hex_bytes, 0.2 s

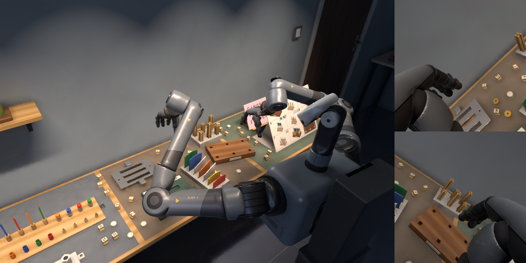R 266 715 1062, 0 100 1, -48 -1 88, 96, tips 17 -13 122, 29 106 124, 6 107 125, -13 40 67. L -98 674 976, 0 100 1, 48 1 -88, 96, tips 17 13 122, 29 -106 123, 6 -107 125, -18 -107 121. Base. Camera 1012, 1 57 82, 100 -2 0

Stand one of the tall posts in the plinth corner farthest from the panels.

800800800800800800000800800800800800800800800800800800800800800800800800800000800800800800800800800800800800800800A22800800
